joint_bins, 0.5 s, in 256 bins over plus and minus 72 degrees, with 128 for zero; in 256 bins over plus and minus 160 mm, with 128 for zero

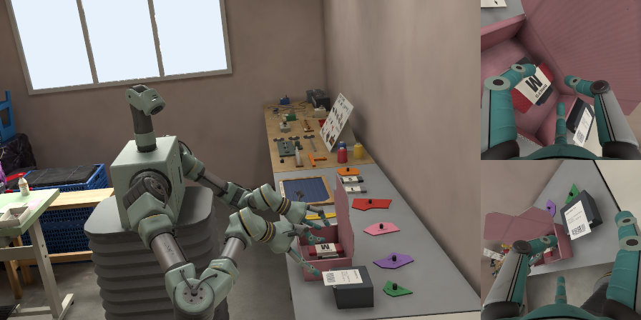R joints 38 59 -43 139 58 -78 -113, 493 -202 211, 74 35 -57, -52 -24 -82, 117, tips 0 -15 146, 80 46 142, -80 47 142. L joints 40 17 -56 115 33 -111 -87, 579 59 134, 82 -2 -57, 57 -1 82, 64, tips 0 15 146, 45 -26 147, -46 -26 147. Torso joints 400. Base. Camera 362 -1460 934, -3 95 -32, 99 -1 -11

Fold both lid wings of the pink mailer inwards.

132 126 128 120 138 133 128 176 128 118 128 113 119 132 144 119 132 125 136 136 138 139 130 129 105 128 139 128 120 133 128 137 133 128 128 128 128 128
